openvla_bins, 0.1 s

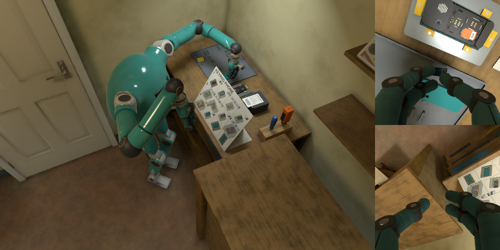R 15 -4 1276, 28 61 74, 13 -79 61, 22, tips 0 -20 145, 12 19 146, -12 19 147. L 303 -332 1921, 3 58 81, -68 60 -41, 3, tips 0 12 145, 12 -11 147, -12 -6 145. Base. Camera 2275, -3 -58 -82

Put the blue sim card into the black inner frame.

128 128 128 128 128 128 45 128 128 128 128 128 128 128 128 128 132 144 119 129 137 140 0 128 128 128 128 128 128 128 128 128 128 128 128
